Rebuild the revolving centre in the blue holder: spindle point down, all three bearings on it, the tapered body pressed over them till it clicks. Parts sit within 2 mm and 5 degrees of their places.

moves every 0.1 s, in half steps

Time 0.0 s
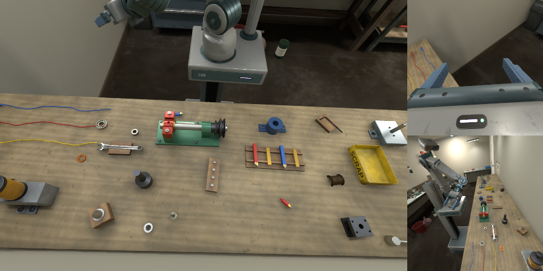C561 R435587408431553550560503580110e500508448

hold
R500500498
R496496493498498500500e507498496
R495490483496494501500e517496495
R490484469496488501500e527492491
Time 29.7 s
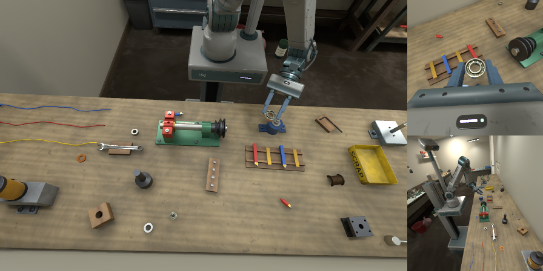C561 R569634348466560428410500543041e538526380

R587528536500476500500
R560534527500482500500e549540472
R536534515500490500500
R513524506
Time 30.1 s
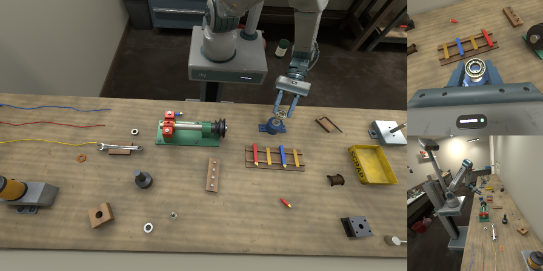C561 R581641353474560424405500532041e549534375

hold
hold
hold
R500506498
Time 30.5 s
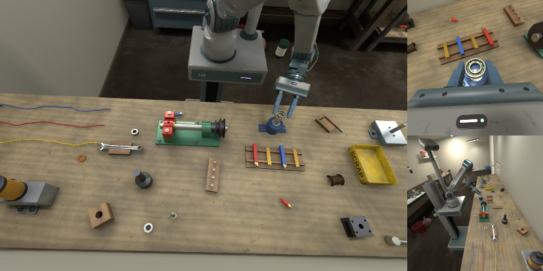C561 R581641353474560424405500532041e550535374

R502514498
R502524498
R500528498
R500528500
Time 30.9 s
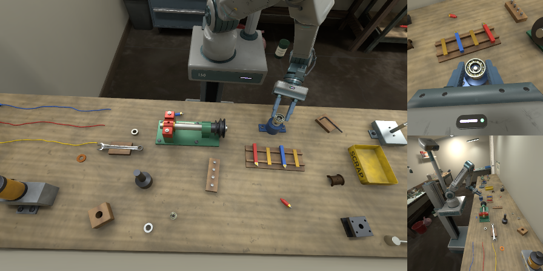C561 R581646353474560424405500533041e552539371

R500524500
R500520500500498500500
R498516500
R498514500
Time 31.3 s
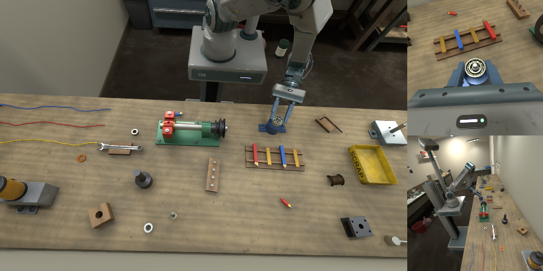C561 R581649353474559423405500532041e554543369

hold
hold
R500508500504500499511
hold
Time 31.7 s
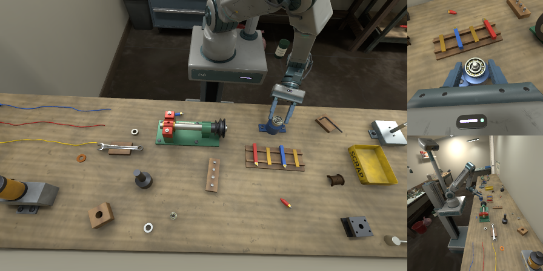C561 R581651353475559424405500532052e555543369

hold
R498500500
R498500500502502500500
R498498500513502495500
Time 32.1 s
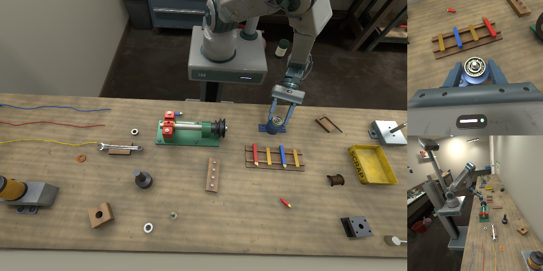C561 R581651353474561425405500532052e554543369

R500496500529500490500e433468503
R496494503546500485500
R496492503558500482500
R500492502563500479500e375470508
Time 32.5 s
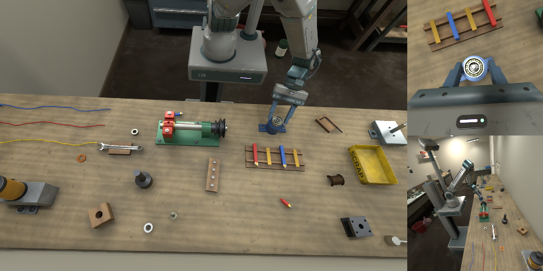C561 R581649353482585451405499532052e536535371

R503492504565500477500e379498496
R500494502563500477500e386522482
R501494504557500480500
R503496504544500485500
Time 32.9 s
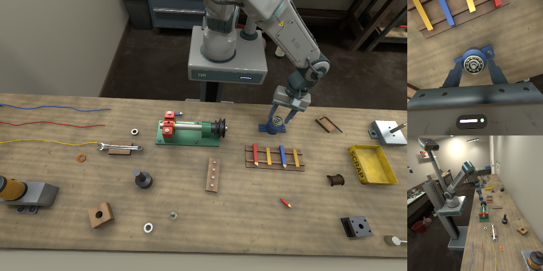C561 R581648354496599491405499532052e513538368

R502496502530500488500
R500498502517500493500
hold
hold
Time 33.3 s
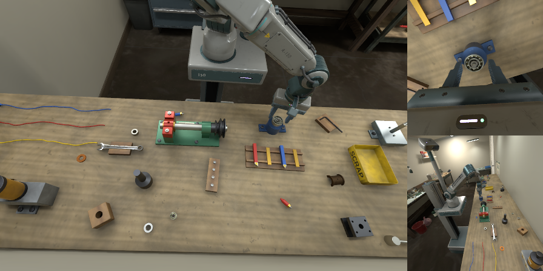C561 R581647354501600501405501532052e506543366

hold
R502502500498500502470
R502504500
R504510499
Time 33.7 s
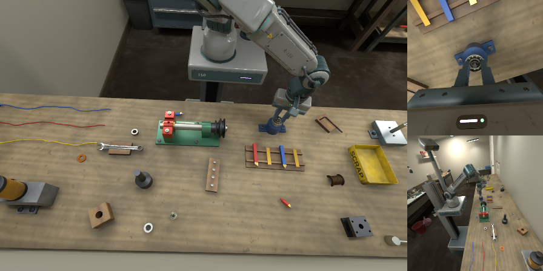C561 R582648354500600500405500532022e507543365

R500514500
R500518500
R500524500
R500532500
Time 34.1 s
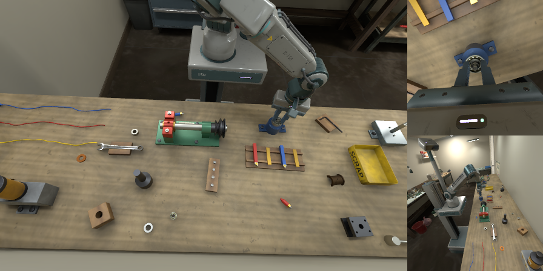C561 R582650354500600500405500532022e509544364

R498534500
R498530500
R498528500e500520488
R498516500
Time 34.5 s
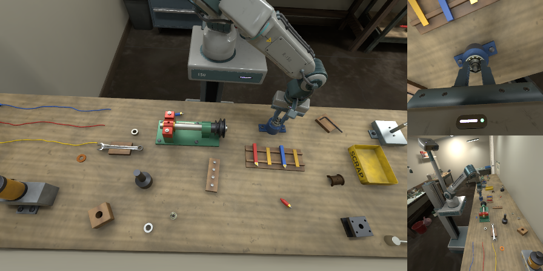C561 R582650354501600500405500532022e508545364

R498504500
R498500500
hold
hold
hold
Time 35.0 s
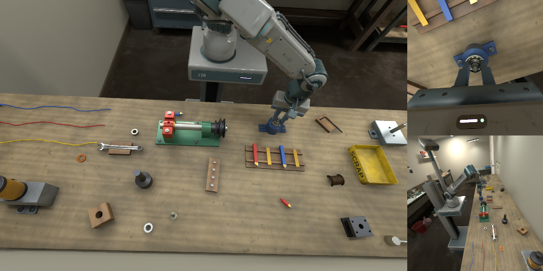C561 R582650354500600500405500532022e508545364

R495484493498500500534
R485468485496500501500
R462464463491502504500
R439476441485504505500
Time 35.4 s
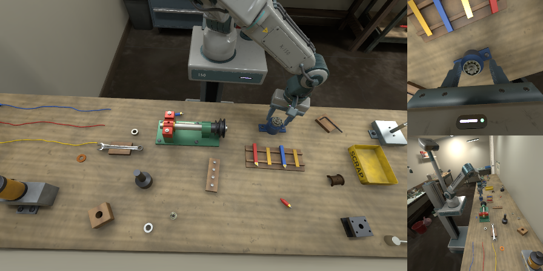C561 R577645349498600495406500533056e505541368

R426488427481506508500e465480527
R420494424479506508500e466486523
R419498422479506508500
R420502424479506508500
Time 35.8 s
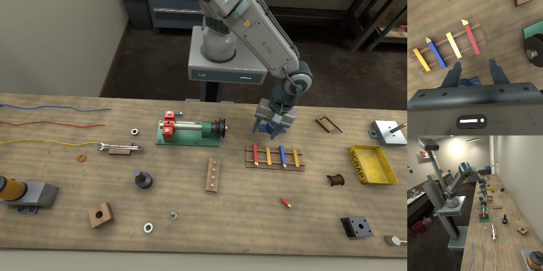C561 R562644334493598483407500537056e498538373

R418506425479506508500
R416506425479504508500
R416506427480504510500e477504509
R417508429480506510500e476508503
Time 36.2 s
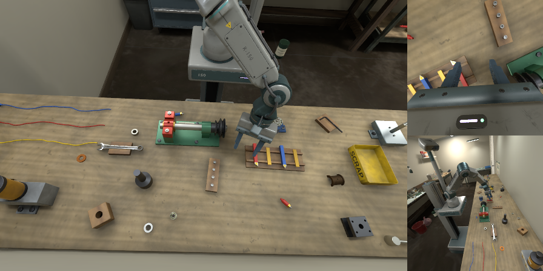C561 R542645317485593468409500541056e493537376

R417510429479506508500e478510500
R415510431479506508500e480510500
R413510432480506510500e481516498
R413510432480506510500e478520494
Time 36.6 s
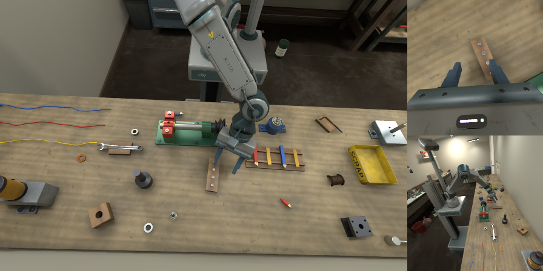C561 R524648302478587456411500545056e489540375

R413510434480504510500e476522493
R414510436480504510500e476526491
R412510436480506510500e478530490
R412512436482506510500e475534489
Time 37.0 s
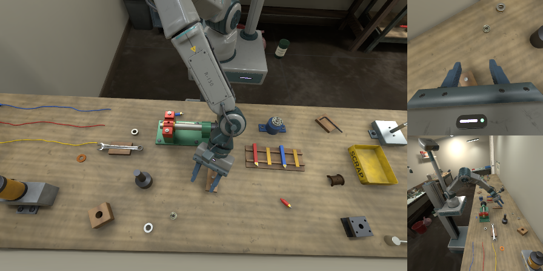C561 R506650288470578445412500548056e484545374

R410512438482504512500e473538489
R410510438480504512500e473540487
R410510438480506512500e473544487
R411510440480506510500
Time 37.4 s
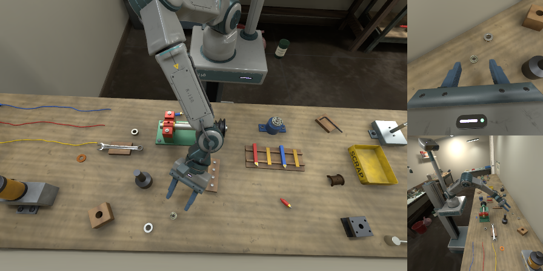C561 R487652275461567437414499552056e478554371

R411512444482506510500
R417510449482504510500
R435508458485504509500
R453506471489502508500e483534495
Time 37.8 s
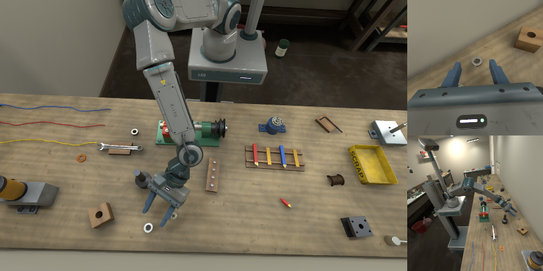C561 R472654266456558431416500554056e474563369

R477502486e489520498
R491500496
hold
hold
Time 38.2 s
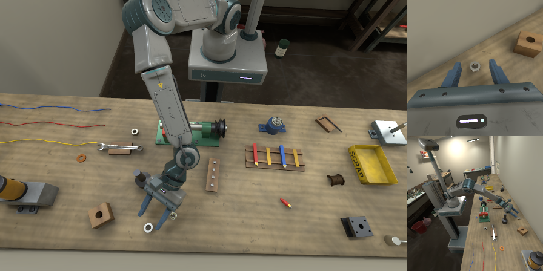C561 R469655264454555430416500554056e473565368

R499512494500502500500
R495524487
R493530483
R493530483500500498500
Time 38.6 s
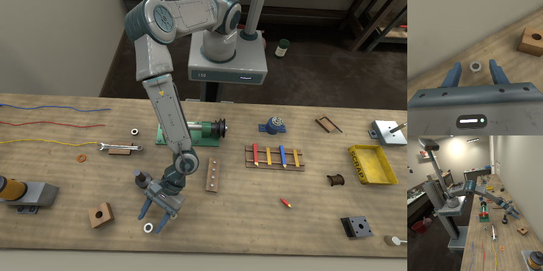C561 R467659261454555430416500555056e473569366

R491526484
R491526485
hold
R500504498
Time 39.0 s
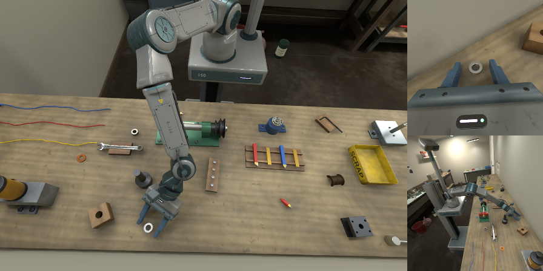C561 R466664259454555430417500555056e474574364

hold
hold
R500500500500500500460
R500500500500500500460
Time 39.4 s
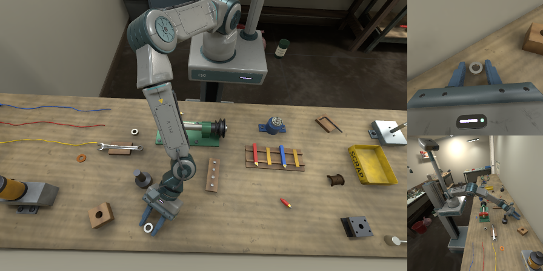C561 R466664259454555430417500555027e474574364

R500500500500500500462
hold
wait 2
R507480507
R520460516e498466513
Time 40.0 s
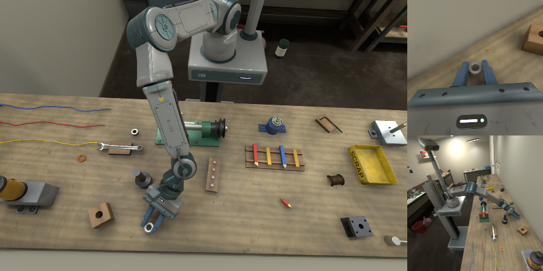C561 R467661259454555430416500555027e474573364

R544452536500498500500
R566458554500496500500
R580464566500494500500
R585470569500494500500e514450518
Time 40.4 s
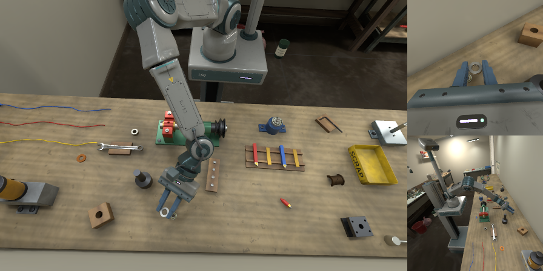C561 R481652271457555429415500552027e475561369

R587476570500496500500e515458513
R587480570500496500500e520462510
R589480570500494500500e526464507
R590482572500494500500e527468505
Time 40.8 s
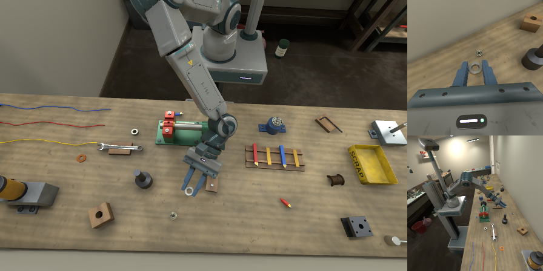C561 R500648286459555427413500549027e479553371

R588482572500494500500e531472500
R588484572e534474497
R590486572500496500500e539478492
R591486570500494500500e543482489
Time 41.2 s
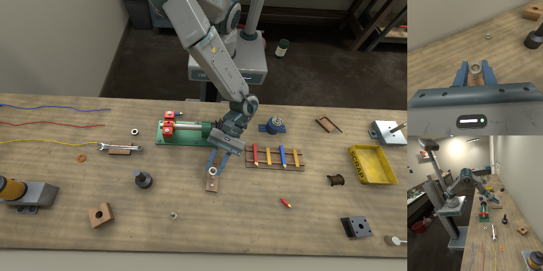C561 R516645299462555426411500546027e486547371

R589486570500494500500e544484487
R588486572502494500500e551488488
R590488572e554492483
R590488572500496500500e559496480
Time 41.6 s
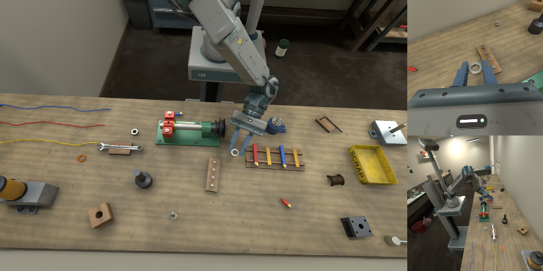C561 R537642317465555424409500542027e496544368

R589488570500494500500e565498479
R587490570500494500500e569502480
R588492572500494500500e575506479
R590492572500494500500e582510480
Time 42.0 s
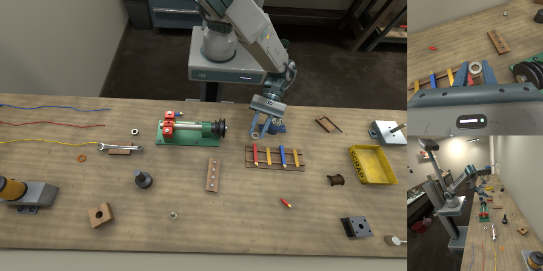C561 R553640330468555423408500538027e511545364

R590492572500494500500e588514480
R588496572500496500500e595514487
R587502568500496500500e611500504
R580506564500496500500e611498513
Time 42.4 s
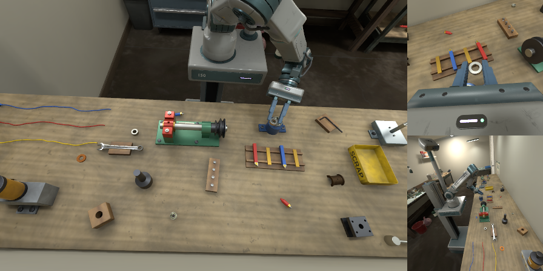C561 R572639345471555422406500535027e531547361

R563512551500496500500e590500513
R539520533e568502513
R519516515502498500500e539498511
Re511498504
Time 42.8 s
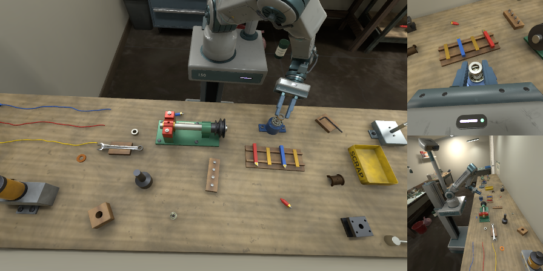C561 R581642353472555421406499533027e547547364

hold
hold
R498510500
R496522503
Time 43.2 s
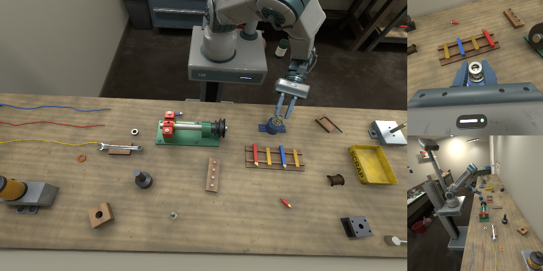C561 R581643353473555421405499533027e547547364

R496524501
R500520500
R500518500
R500516500
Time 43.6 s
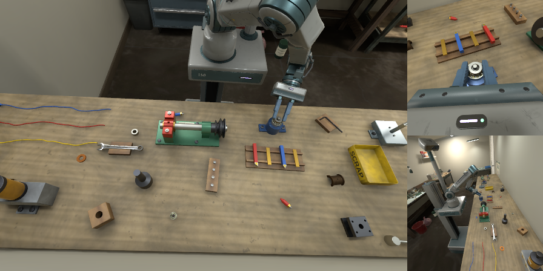C561 R581648353473555421405499533027e549551362

R500510500
hold
R498504500502500500500
hold
R498504500502500500515
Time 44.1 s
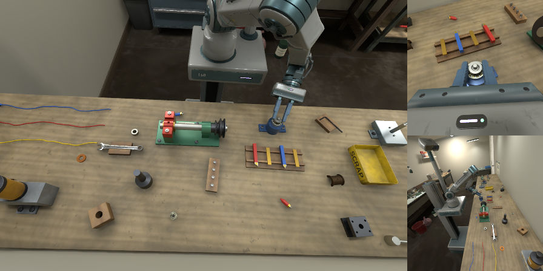C561 R581648353472555421405500533027e550552361

hold
R500502500
hold
hold
hold
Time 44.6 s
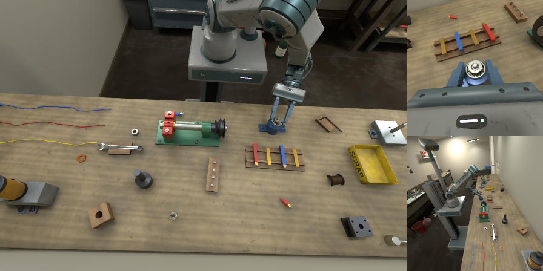C561 R581649353473556422405499533042e550552361

R495480495500500500504
R487462486e464466511
R467464460e439462510
R448478433500502500500e422466505
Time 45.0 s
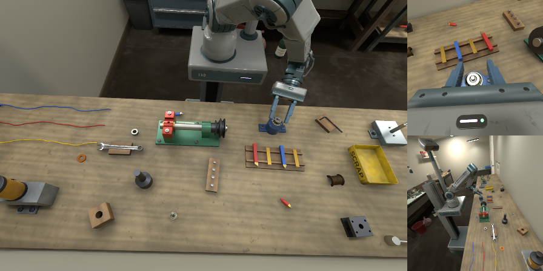C561 R576643347472556422406499533046e543546363

R435488417e413472505
R428496414500502500500e416478507
R424504415500502500500e420486506
R422506416e424492505
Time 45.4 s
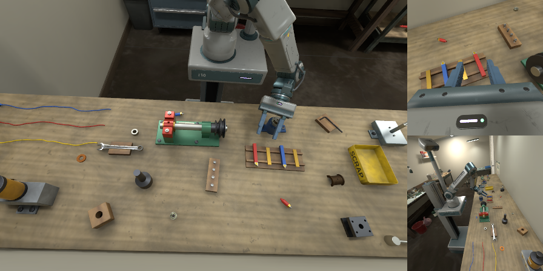C561 R561643329471556422406499534046e525542364

R420510418500502500500e428496506
R419512420e432500507
R417512423500502500500e434504507
R416512425
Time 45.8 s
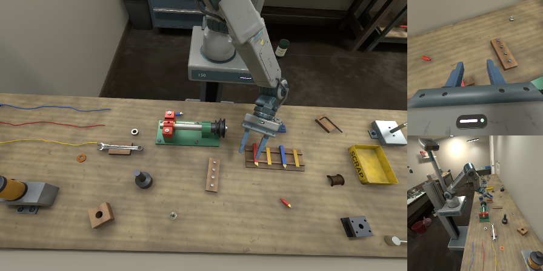C561 R544645312470556423407499536046e511542366

R414516427500502500500
R413516430
R411516430500502500500e444514507
R409514432e444518507
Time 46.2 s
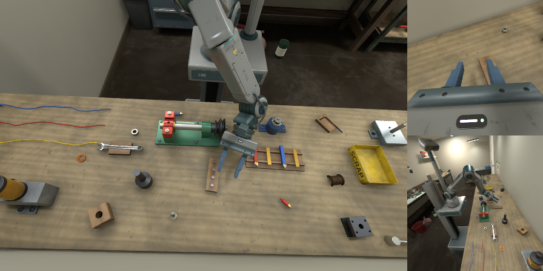C561 R526649297469556423407499537046e499544367

R408516435500502500500e448522504
R408514439e452520505
R405516441500502500500e454520505
R405514441e456522505
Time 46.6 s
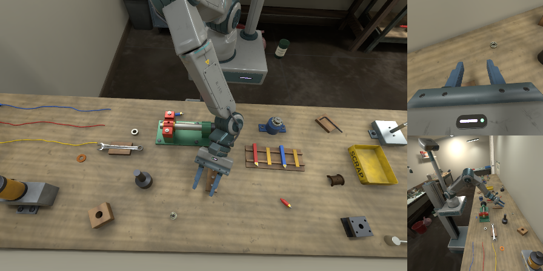C561 R508651285468556424408499538046e489549368

R406516445502502498500e460524504
R411514450e464524505
R427510461500502500500e472522503
R448506474
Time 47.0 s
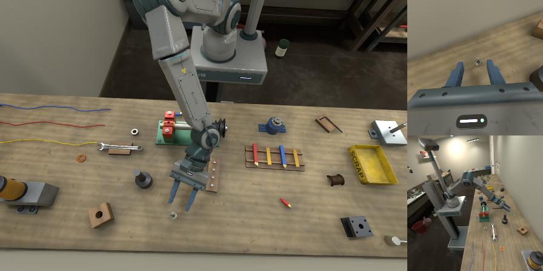C561 R489654274467557424408500540046e481554369

R473504487
hold
hold
hold
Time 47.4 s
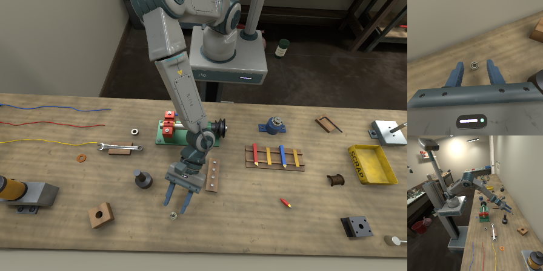C561 R486655273467557424408500540046e480555369

hold
R498510492
R497522484
R496530480
R496530480
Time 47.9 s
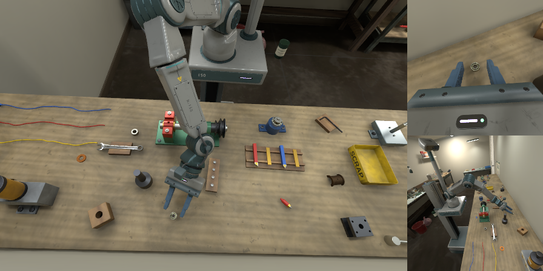C561 R486659270467557424408500540046e480559367

R495526483
R495524485
R496514491
hold
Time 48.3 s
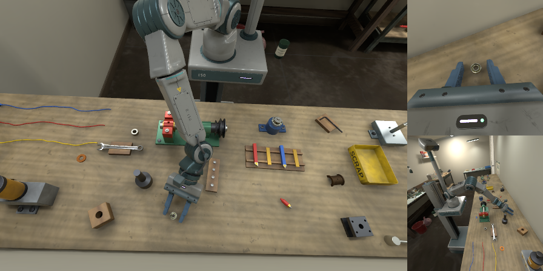C561 R485664267467557424408500540046e480564364

hold
hold
hold
R500500500500500500460
R500500500500500500460
R500500500500500500460
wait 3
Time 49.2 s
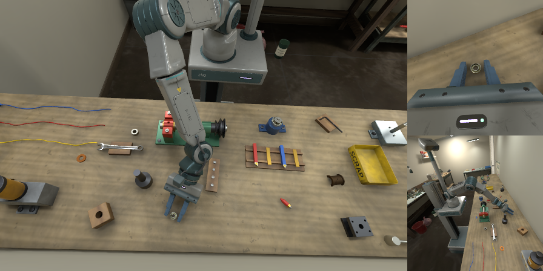C561 R485664267467557424408500540034e480564364

R500500500500500500479
hold
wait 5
R505480505
R515460513
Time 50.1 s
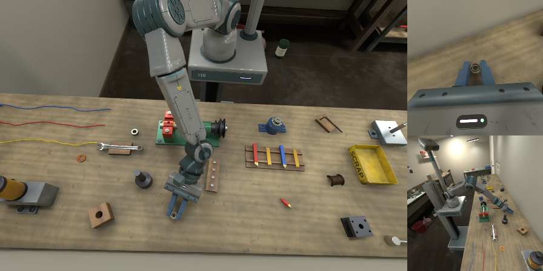C561 R485662268467557424408500540021e480562365

R538450535500498500500
R560456553e514448522
R572462565500498500500
R577470568
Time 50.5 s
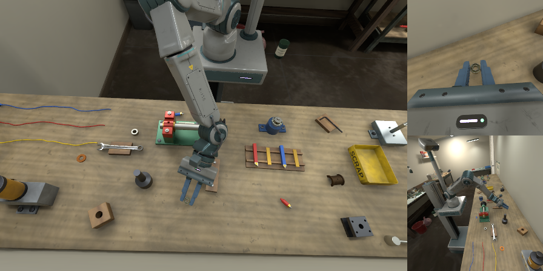C561 R498652279468556424408500538021e484552369

R581474570500498500500
R581476570
R580478572500498500500e532470508
R580482572e533476504
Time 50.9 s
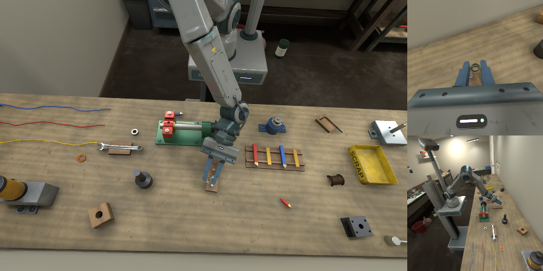C561 R515647295469556423407500537021e491543371

R579482570500498500500e539478500
R581484570e545478499
R582484571500498500500e549482498
R582484571e550484496
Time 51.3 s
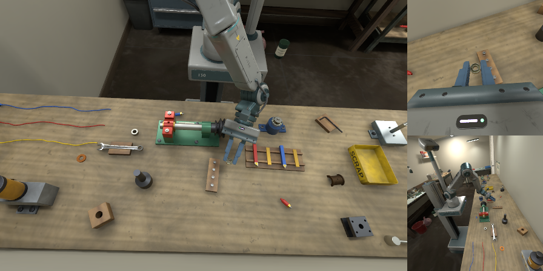C561 R532644310470556423407500536021e500539371

R580484572e554488493
R580486572500498500500
R582488571
R582488571
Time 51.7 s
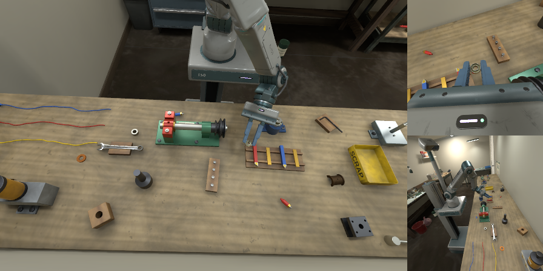C561 R549641325471556422406500534021e512537370

R582490571500498500500e566502491
R582490571e567506491
R580492572e571510488
R582494571502498500500
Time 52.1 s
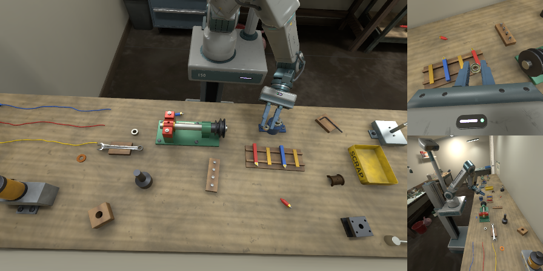C561 R566639340472556422406500533021e527538368

R579500570
R572506563500498500500
R554516548
R535520532
